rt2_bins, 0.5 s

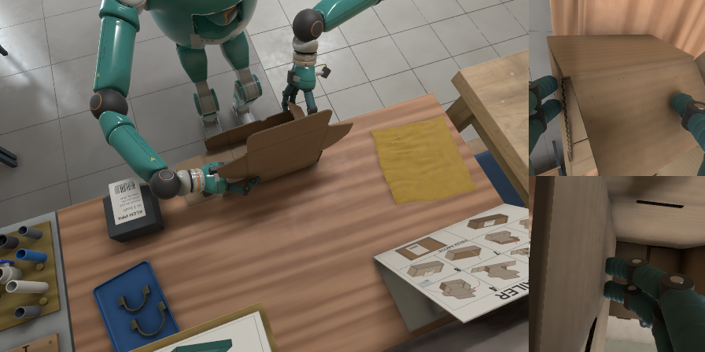R 673 -85 840, 8 92 -38, -99 2 -16, 0, tips 0 -19 143, 12 -3 142, -12 -7 141. L 578 89 881, 49 -22 -84, 87 8 49, 101, tips 0 59 146, 12 -59 147, -12 -58 147. Base. Camera 975 -185 1646, -33 15 -93, 38 93 1

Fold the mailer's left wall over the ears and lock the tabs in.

0 128 128 128 128 128 128 255 128 128 128 128 128 128 128 128 128 131 114 115 160 160 104 54 128 128 128 128 129 128 128 128 128 128 128 128
